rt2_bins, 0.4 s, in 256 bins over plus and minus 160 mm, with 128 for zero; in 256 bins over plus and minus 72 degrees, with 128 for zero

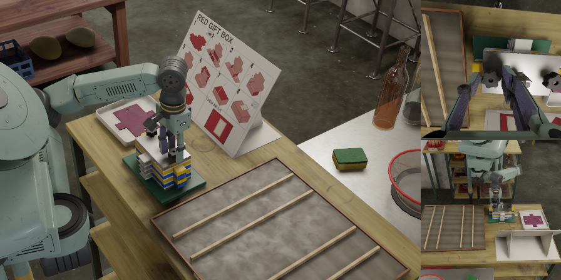R 544 234 130, 0 0 -100, -37 93 0, 41. Base. Camera 275 -860 1126, 24 72 -65, 95 -30 3

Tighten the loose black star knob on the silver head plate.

0 128 128 128 128 128 213 168 128 128 128
